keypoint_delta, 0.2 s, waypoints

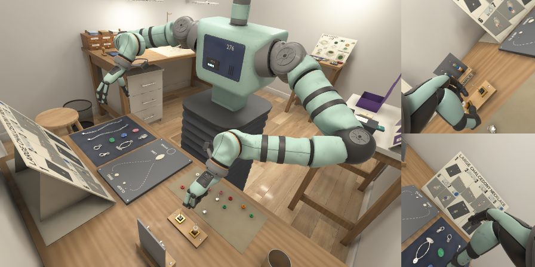R -282 364 702, 0 100 0, -69 0 -72, 81, tips 13 -10 103, 18 89 104, 3 90 105. L 40 512 374, 0 100 0, 68 0 73, 14, tips 14 -21 91, 14 -58 91, 5 -37 61. Base. Camera 582, 6 57 82, 99 -10 0

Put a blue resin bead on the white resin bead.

R500499500t500500500 L496510555504499503498499497t500500500i500500500m500500500 B500500500
